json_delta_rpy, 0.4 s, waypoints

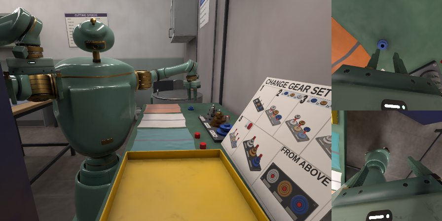R 331 -245 220, 0 0 -100, 0 -100 0, 110. L 151 594 84, -1 10 -99, 99 11 0, 38. Base. Camera 1017 -241 322, -79 56 -26, 58 81 -1

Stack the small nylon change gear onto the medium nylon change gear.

{"right": {"position": {"x": 0.2, "y": 0.2, "z": 0.0}}, "left": {"position": {"x": -16.5, "y": 5.4, "z": -34.0}, "rotation": {"roll": 0.1, "pitch": 0.1, "yaw": 0.0}}, "base": {"forward": 0.0, "left": 0.1, "turn_left": 0.0}}
